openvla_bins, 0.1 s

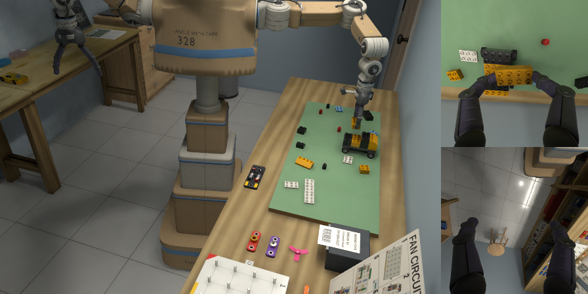R -470 -249 1221, 0 82 57, 99 6 -9, 126, tips 0 -74 146, 0 74 147. L 550 -105 1500, 0 82 57, 23 -56 80, 56, tips 0 36 146, 0 -37 146. Base. Camera 892, 0 -82 -57

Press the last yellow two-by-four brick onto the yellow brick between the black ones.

128 128 128 128 128 128 255 128 128 128 128 128 128 127 134 121 127 134 132 84 128 128 128 128 128 128 128 128 128
